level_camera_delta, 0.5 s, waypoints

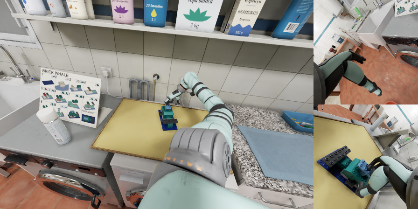R 136 473 606, 7 100 0, -99 7 -13, 25, tips 13 13 91, 13 66 91, 5 37 62. L -524 335 -17, 0 100 0, 91 0 -41, 81, tips 13 10 103, 18 -89 104, 3 -90 105. Base. Head -66 36. Camera 1431, 4 61 79, 100 -7 0

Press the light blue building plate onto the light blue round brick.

R500518500500500500501t500500500i500500500m500500500 L499501500500500500500 B500500500
